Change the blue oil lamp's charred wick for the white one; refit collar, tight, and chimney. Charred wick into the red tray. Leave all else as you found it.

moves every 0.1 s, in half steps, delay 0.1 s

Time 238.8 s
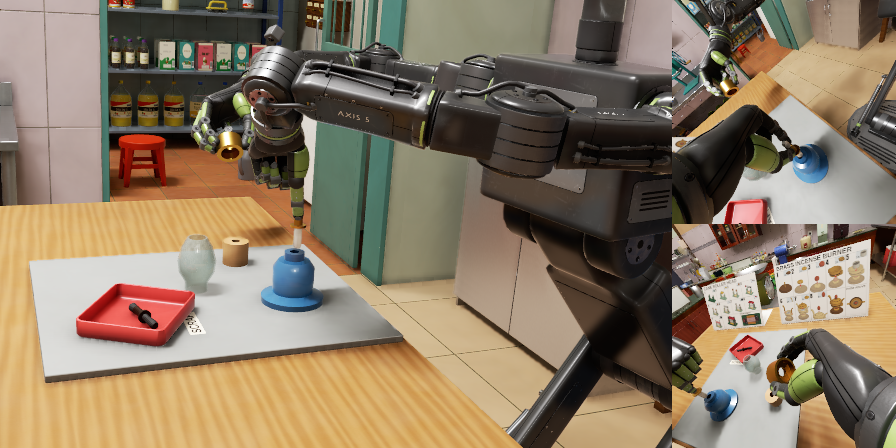C517 R460565576524561424405500470034t515522624i524570625m506572625r490543556l478542551e523543676 L490577524513599506513505401000t517464624i518444626m506455562r490457556l478458551e555538480

L502512501
L502512501
L504512500
L504514500
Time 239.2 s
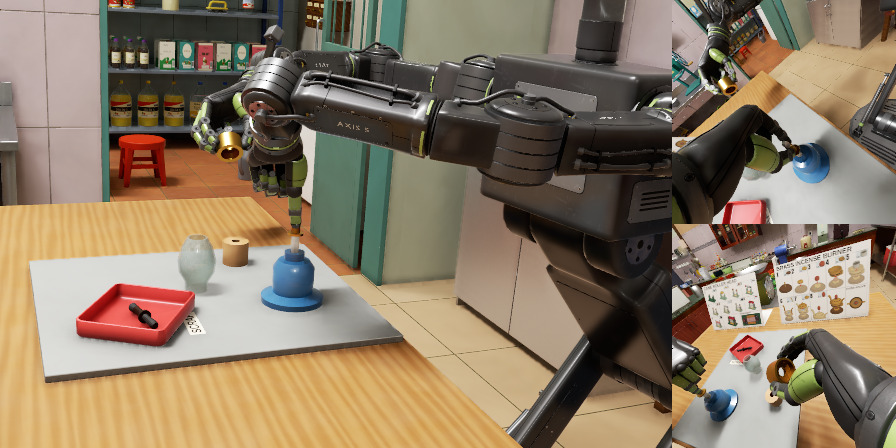C517 R460565576524561424405500470034t515522624i524570625m506572625r490543556l478542551e523543676 L490580524513599507513505401000t517464624i518444626m506455562r490457556l478458551e556540480

L503516499
L503518499
L504516500
L504514500
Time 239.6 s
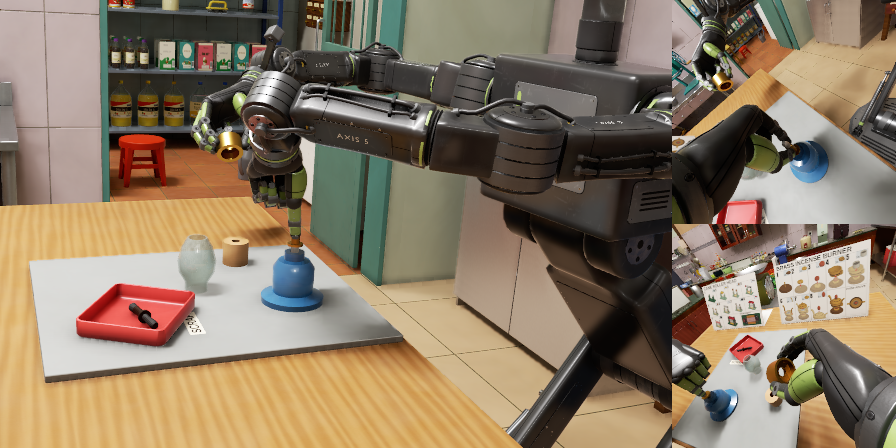C517 R460565576524561424405500470034t515522624i524570625m506572625r490543556l478542551e523543676 L490584524513599507513505401000t517464624i518444626m506455562r490457556l478458551e556542479

L503510499
L503506499
L503502499
hold
hold
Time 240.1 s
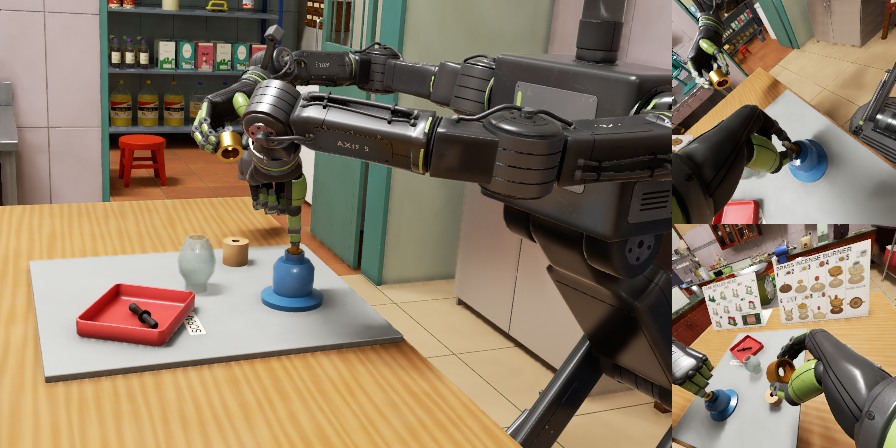C517 R460565576524561424405500470034t515522624i524570625m506572625r490543556l478542551e523543676 L490586524513599507514505401000t517464624i518444626m506455562r490457556l478458551e556543479

hold
Le500514504
Le497522508
Le499526508
Lt503487495i500515494e496526511
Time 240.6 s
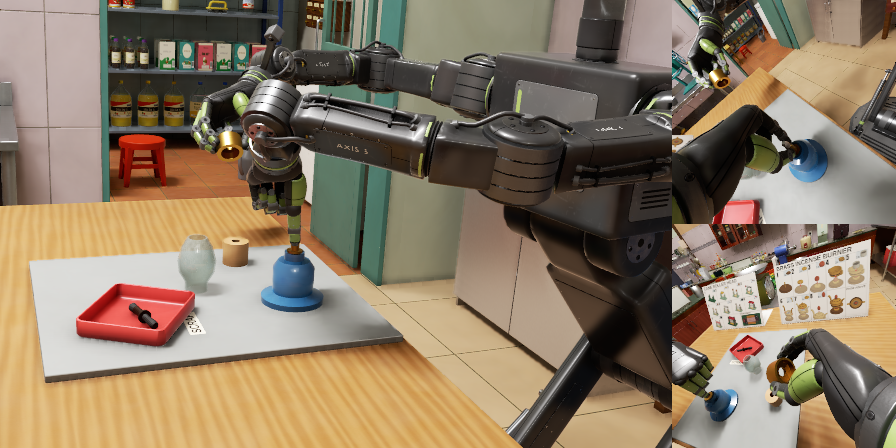C517 R460565576524561424405500470034t515522624i524570625m506572625r490543556l478542551e523542676 L490586524513599507514505401000t517464624i518444626m506455562r490457556l478458551e556547480

L504498501t501495498i500505498
L504496501t500501500i501499500
Rt502535487 Lt499502500i501497500
Lt500504500i501495500
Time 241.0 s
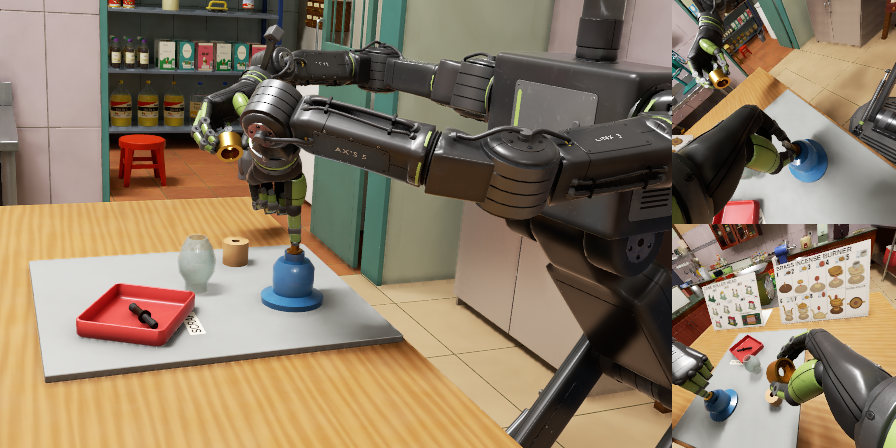C517 R459565576524561424405500470034t515522624i524570625m506572625r490543556l478542551e523542676 L490586524513599507514505401002t517466624i518442626m506455562r490457556l478458551e555549481

L503496499t499509500i499490500m500501505r500501502l500500502
R503496497502498501500 Lt498508500i498491500m500501506r500502506l500501504
R509496488507492505500 L494492498504492500500t499504500i498495500m500500506r500501504l501503504
R516494474511486510500 L485486494509482499500t499500500m500500506r501503504l501502505
